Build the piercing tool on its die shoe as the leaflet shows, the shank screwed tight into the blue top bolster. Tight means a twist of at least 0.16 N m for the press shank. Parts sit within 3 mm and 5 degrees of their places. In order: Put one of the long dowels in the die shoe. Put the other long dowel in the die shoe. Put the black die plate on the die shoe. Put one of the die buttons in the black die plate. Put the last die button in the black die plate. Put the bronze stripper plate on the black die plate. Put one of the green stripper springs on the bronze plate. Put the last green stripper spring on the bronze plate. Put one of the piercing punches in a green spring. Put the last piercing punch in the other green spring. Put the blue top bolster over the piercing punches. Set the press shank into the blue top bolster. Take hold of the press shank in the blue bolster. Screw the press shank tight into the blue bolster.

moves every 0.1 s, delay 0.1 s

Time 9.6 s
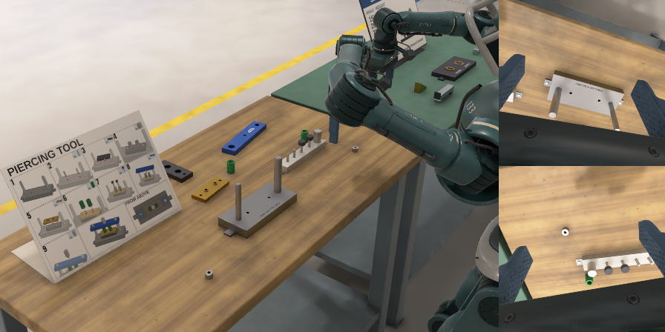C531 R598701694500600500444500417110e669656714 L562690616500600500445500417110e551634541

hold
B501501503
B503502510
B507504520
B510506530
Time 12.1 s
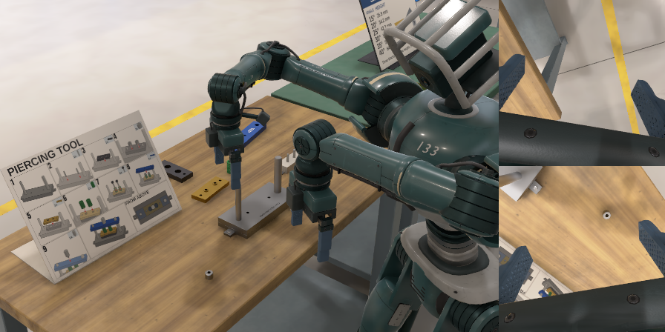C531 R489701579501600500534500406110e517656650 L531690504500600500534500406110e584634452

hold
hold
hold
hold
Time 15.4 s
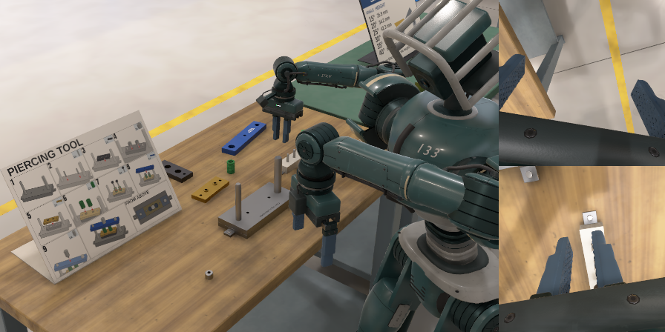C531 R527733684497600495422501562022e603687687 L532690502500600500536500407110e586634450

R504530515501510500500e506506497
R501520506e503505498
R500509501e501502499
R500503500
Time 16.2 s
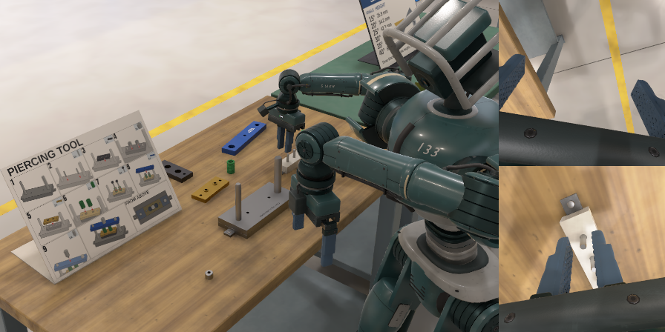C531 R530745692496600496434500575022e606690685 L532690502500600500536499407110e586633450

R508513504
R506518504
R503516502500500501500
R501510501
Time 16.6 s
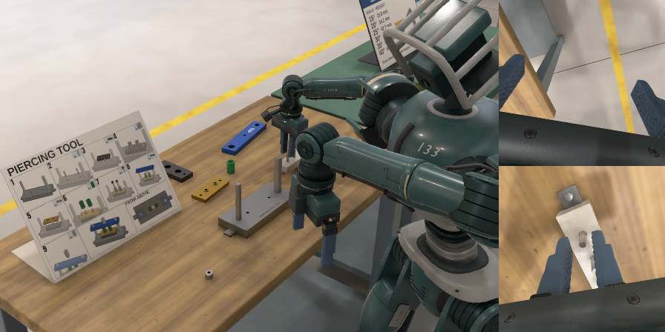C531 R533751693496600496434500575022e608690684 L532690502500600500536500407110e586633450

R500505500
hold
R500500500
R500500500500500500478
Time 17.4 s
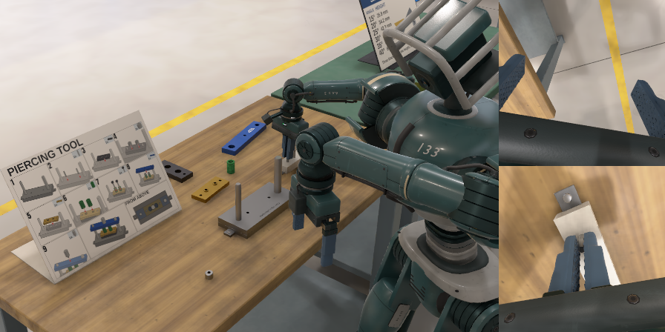C531 R533753693495600496434500575007e609692684 L532690502500600500536500407110e586633450

R500493500
R500485499
R496475494
R491469486e492495504
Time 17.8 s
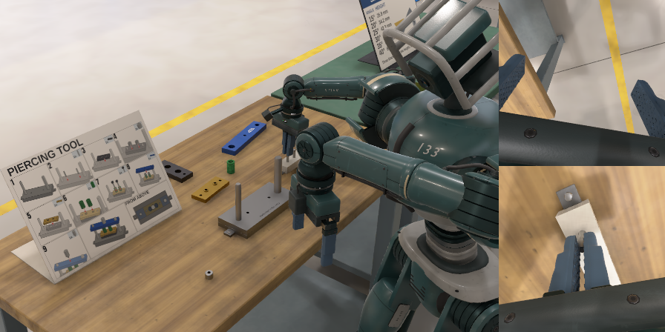C531 R532749693495600496434499575007e609691684 L532690502500600500536499407110e586633450

R482476474e483498506
R474489463e474499508
R471496457e468497509
R471497455e465497508
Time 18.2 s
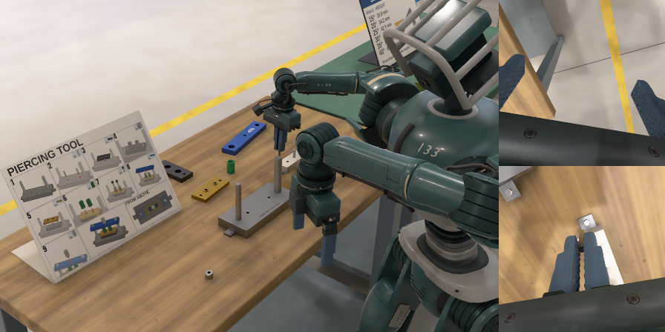C531 R524741681495600496434500575007e603689686 L532690502500600500536499407110e586633450

R473497454e463495507
R474497453e462493506
R477497453e461491504
R479496452e458490501
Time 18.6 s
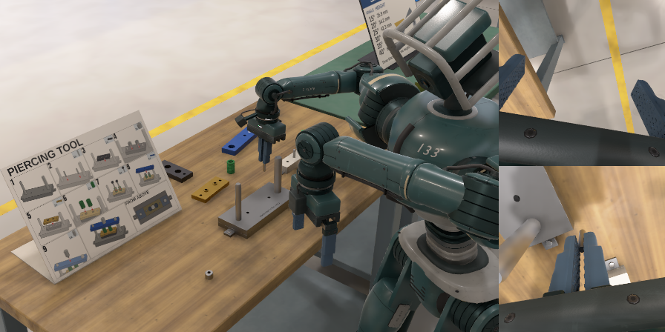C531 R513740661495600496434500575007e587687690 L532690502500600499536499407110e586634450

R483496450e457487499
R486497449e457485497
R489497448e455484493
R490498449
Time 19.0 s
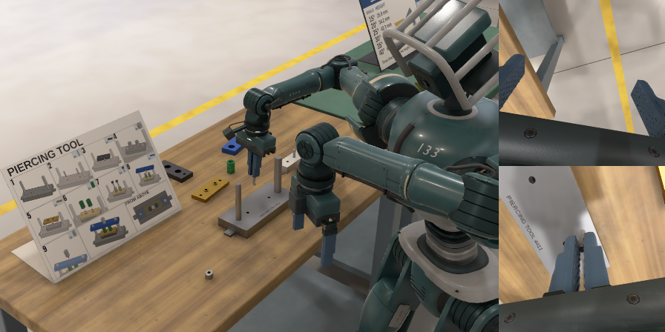C531 R506738640495600496434500575007e569681690 L532690502500600499536499407110e586634450

R491505454
R493513462
R496516478
R499515493
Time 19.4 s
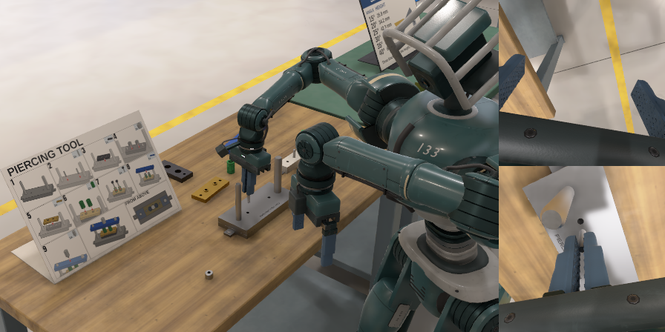C531 R502741622495600496434500575007e550673684 L532690502500600499536499407110e586633450

R500510500
hold
hold
hold
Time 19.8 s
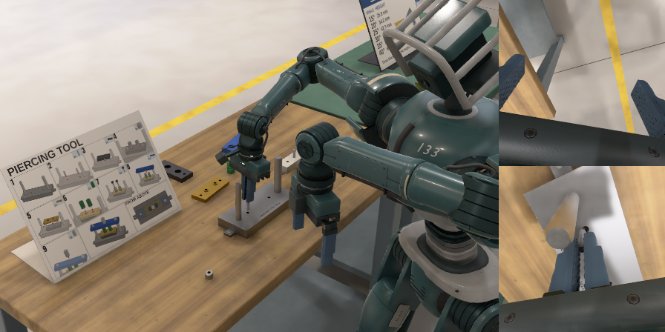C531 R502745622495600496434500575007e548673683 L532690502500600500536499407110e586633450

R499503502
R499506503
R499508503
R499507501
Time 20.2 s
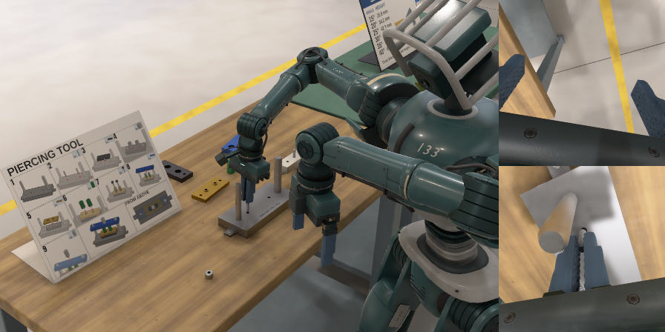C531 R502746622495600496434500575007e548673683 L532690502500600500536500407110e586634450

R500506500
R500505500
hold
hold
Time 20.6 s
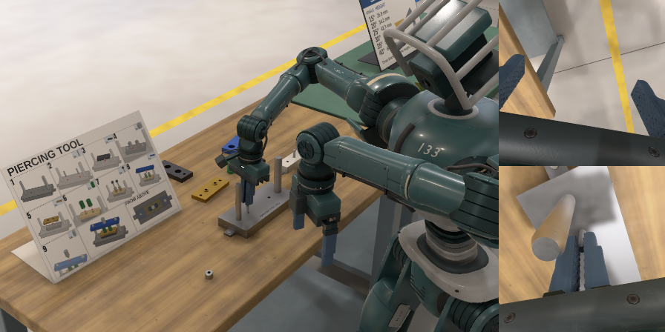C531 R502748623495600496434500575007e547673683 L532690502500600500536500407110e586633450

hold
R500501500
R500499500
R501500501
R501501501
R501503500
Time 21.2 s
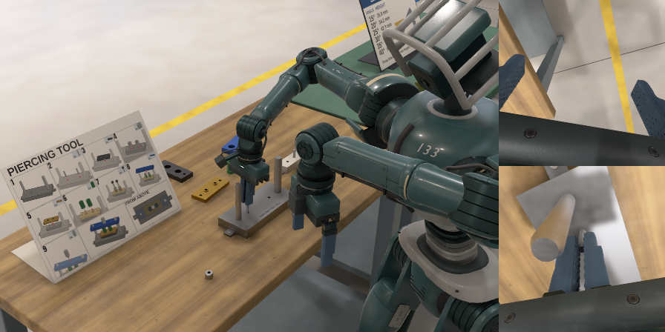C531 R502748623495600496434500575007e548673683 L532690502500600500536499407110e586634450

R500503500
hold
R500501500
hold
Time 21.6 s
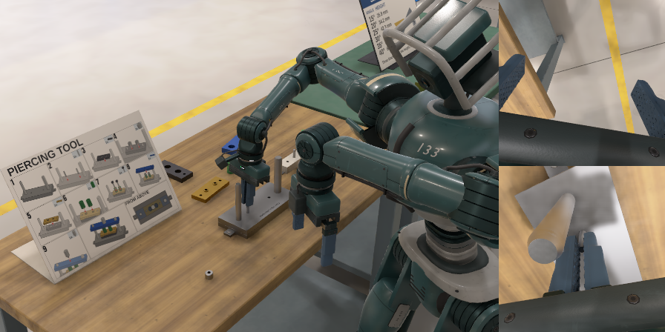C531 R502749623495600496434500575007e548673683 L532690502500600500536500407110e586633450

hold
R500503500
R500505500
R499507500
R499506500499500501510
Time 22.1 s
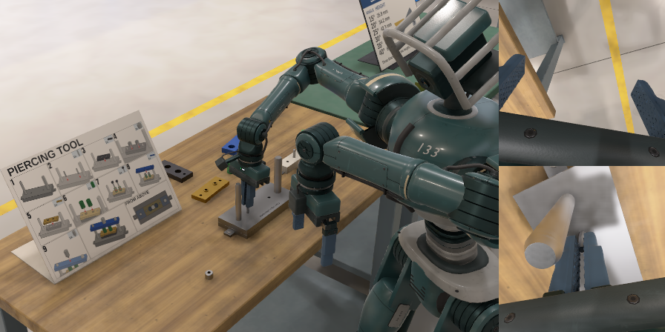C531 R502750623495600496434500575007e547673683 L532690502500600500536500407110e586633450

R500504500
R500502500500500500500
hold
hold
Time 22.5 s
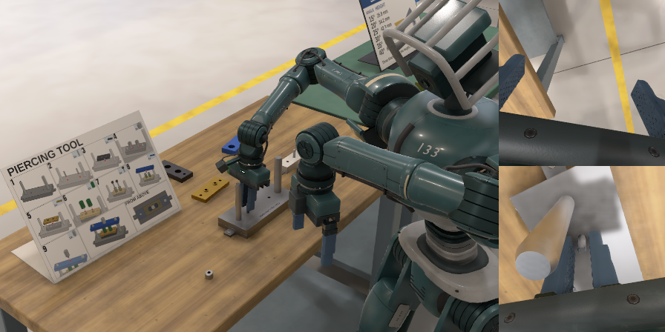C531 R502752623495600495434500575017e547673683 L532690502500600500536499407110e586633450

hold
R500493500
R501485502
R503479513501499499500
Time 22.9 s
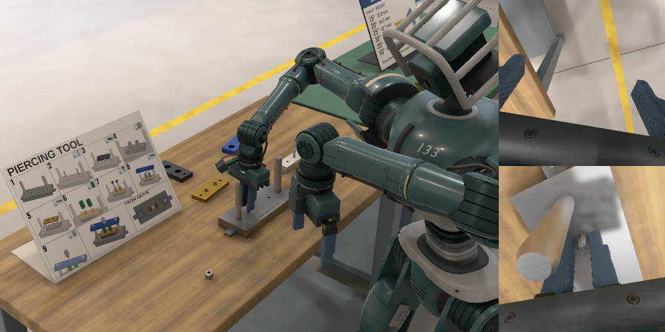C531 R502751623495600495434500575017e547673683 L532690502500600500536499407110e586634450

R506477527501499498500
R510484541502498497500
R513493549503497497505
R515498552504497496500
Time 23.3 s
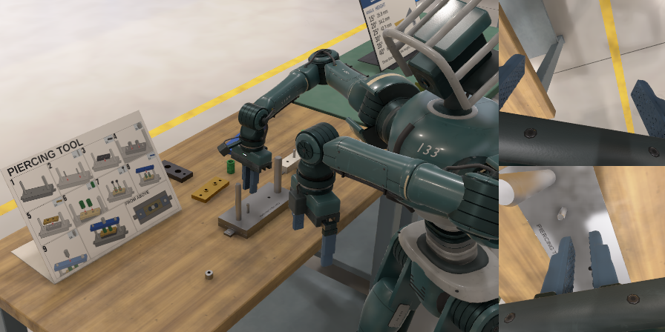C531 R504742633497600497432500574017e558676687 L532690502500600500536500407110e586634450

R515498552504497496500
R517498552504497496500
R519498551504497496500
R521498550504497497500
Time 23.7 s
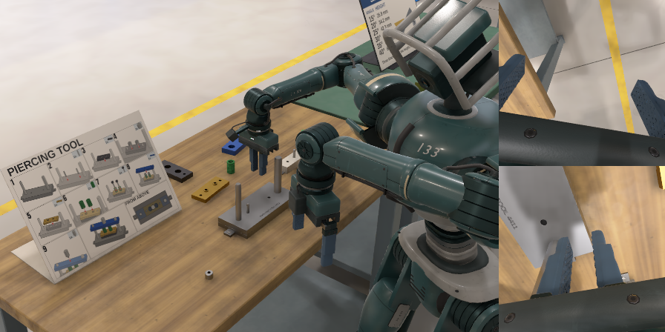C531 R511741655502600502429500570022e575680690 L532690502500600500536500407110e586634450

R522498549504497497500e534503500
R525498548504497496500e531504498
R528498547504497496500e532501497
R530498545504497497500e533497496
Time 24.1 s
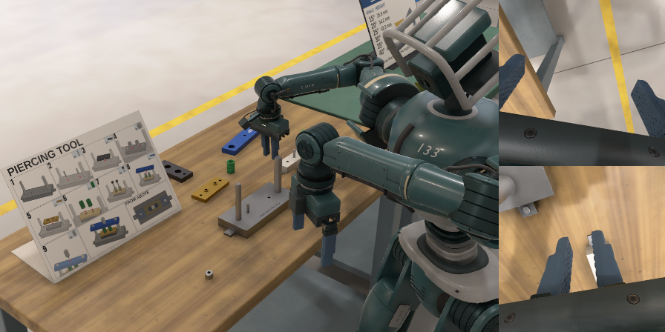C531 R521740676507599507426500567022e589682690 L532690502500600500536500407110e586634450

R531498543505497497500e531496495
R530501541504497497500e527498494
R527506536503497497500e523499494
R517512523
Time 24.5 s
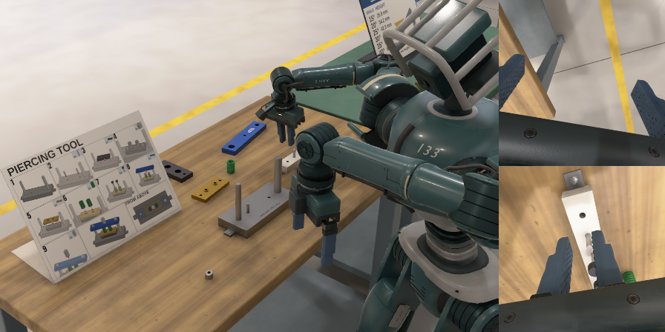C531 R534740694511599513423500564022e602681688 L532690502500600500536500407110e586634450

R507514510502500499500
R501509502
hold
hold
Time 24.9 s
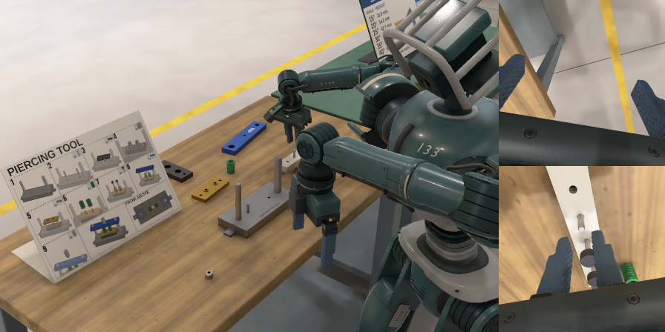C531 R538744700513598516422500563022e605680687 L532690502500600500536499407110e586633450

hold
R500504501
R500509502
R501515502
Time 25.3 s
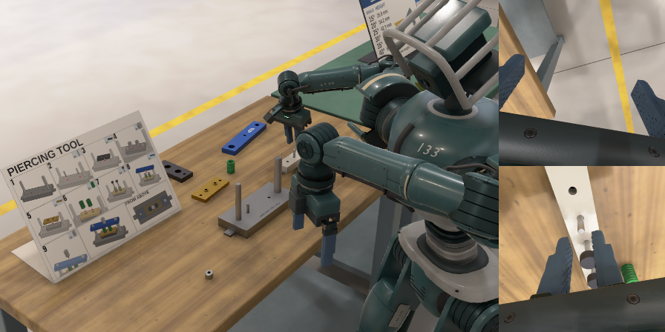C531 R538745700512598516422500563022e605680687 L532690502500600500536500407110e586633450

R501519501
R501516500e498504500
R500510500e498504500
Re499503500
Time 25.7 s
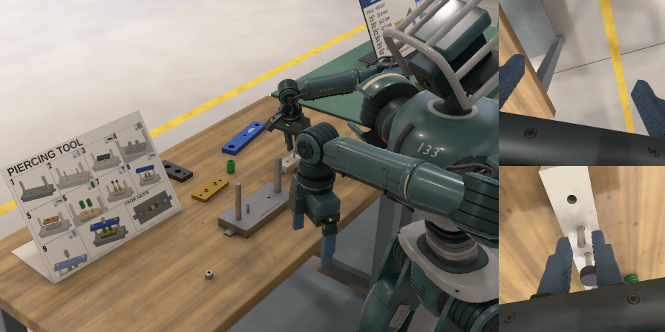C531 R539752701513598516422500563022e604681687 L532690502500600500536500407110e586633450

R500501500
R500500500500499500478
hold
hold
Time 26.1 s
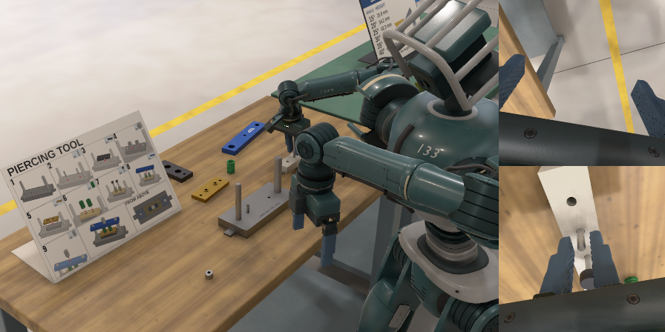C531 R539753701512598516422500562014e604682687 L532690502500600500536500407110e586634450

hold
R500499500
R500493500
R500484499
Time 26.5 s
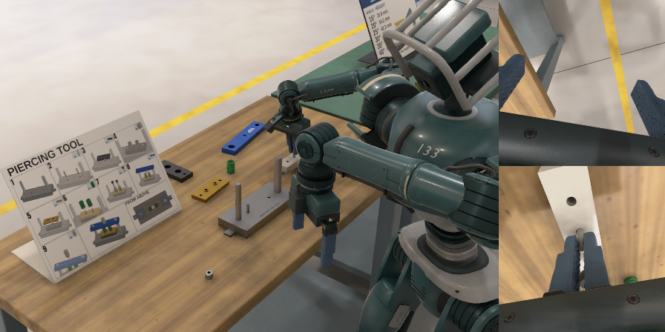C531 R539752701512598516422500562006e604682687 L532690502500600500536499407110e586634450

R498472494e504498499
R496463486
R490463472
R486469461e485488506
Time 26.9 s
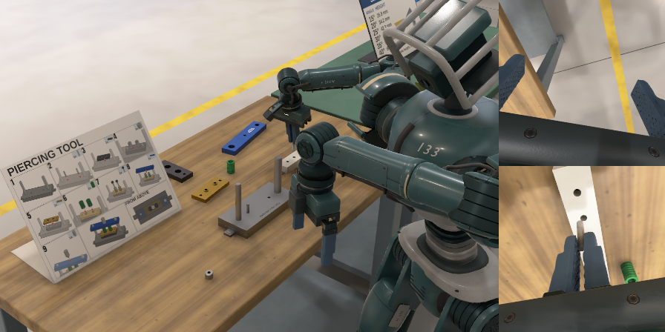C531 R537740697512598516422499562006e605680687 L532690502500600500536499407110e586633450

R484473455e480484507
R484474454e474480507
R484474454e471478506 Le499498500
R484475454e467478504
